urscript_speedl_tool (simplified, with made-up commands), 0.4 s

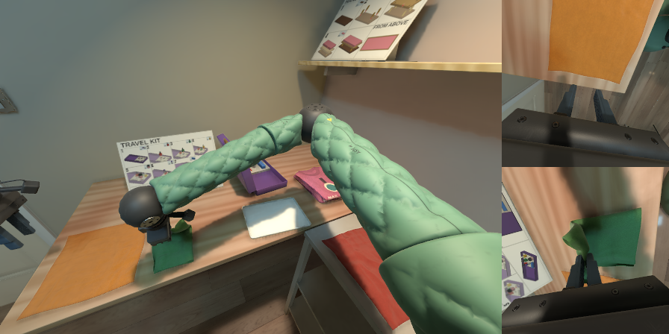R -264 461 342, -15 91 38, 33 41 -85, 7. L -594 391 267, 0 100 1, 32 0 -95, 33. Base. Camera 542, 0 54 84, 100 -1 0

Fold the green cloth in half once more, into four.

right: speedl(in_tool([0.002, 0.157, 0.009, 0.48, -0.01, 0.00]), a=5)
right: rq_move(239)
left: speedl(in_tool([-0.001, 0.000, 0.001, 0.00, 0.00, 0.00]), a=5)
left: rq_move(179)
set_base([0.000, 0.000, 0.000])
